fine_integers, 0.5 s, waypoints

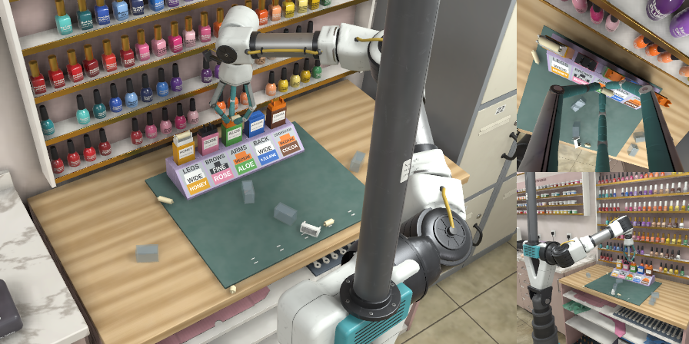R 734 -261 174, 13 -3 -99, -10 -99 2, 14, tips 0 -13 199, 12 6 199, -13 6 199. Base. Camera -329 477 1192, 58 -45 -68, -59 -81 4
73431,-26051,17435,31080,-1607,2125,1366,0,-1250,19884,1182,609,19896,-1253,601,19883,0,0,0

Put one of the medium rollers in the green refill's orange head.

76237,-26929,17550,30956,-970,2400,1067,0,-1298,19816,972,570,19830,-1021,565,19816,-4,-3,-5
